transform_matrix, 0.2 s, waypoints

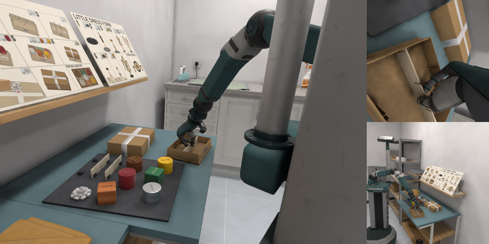R 323 616 38, 52 -5 -85, -36 89 -27, 0, tips 18 39 124, 23 52 122, 3 48 118. Base. Camera -460 66 439, 76 58 -30, 62 -78 6
matrix: -0.775 -0.361 0.519 0.323 -0.447 0.893 -0.046 0.616 -0.447 -0.267 -0.854 0.038; gripper: 0.000; thumb: 0.018 0.039 0.124; index: 0.023 0.052 0.122; middle: 0.003 0.048 0.118
base: 0.000 0.000 0.000

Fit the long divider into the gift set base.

matrix: -0.775 -0.362 0.518 0.323 -0.447 0.893 -0.046 0.616 -0.446 -0.268 -0.854 0.038; gripper: 0.008; thumb: 0.016 0.034 0.123; index: 0.023 0.057 0.122; middle: 0.000 0.057 0.123
